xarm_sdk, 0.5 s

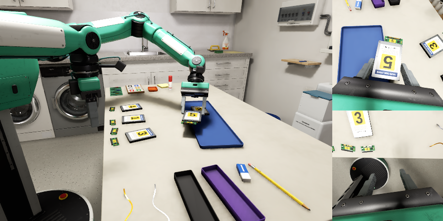R 438 158 935, 1 -1 -100, 90 -44 2, 63. L 565 519 866, 27 -57 -78, -91 -42 -1, 69. Camera 908 -124 1163, -55 74 -38, 80 60 0
right.set_servo_cartesian([438.4, 157.7, 935.2, 179.1, 0.3, 63.6])
right.set_gripper_position(486)
left.set_servo_cartesian([564.6, 518.6, 865.7, -179.4, -38.7, -65.6])
left.set_gripper_position(534)

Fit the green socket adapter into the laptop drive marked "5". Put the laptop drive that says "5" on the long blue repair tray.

right.set_servo_cartesian([433.4, 137.1, 942.0, 179.5, 0.1, 63.6])
left.set_servo_cartesian([583.2, 592.7, 854.0, -179.3, -38.5, -47.7])
left.set_gripper_position(459)
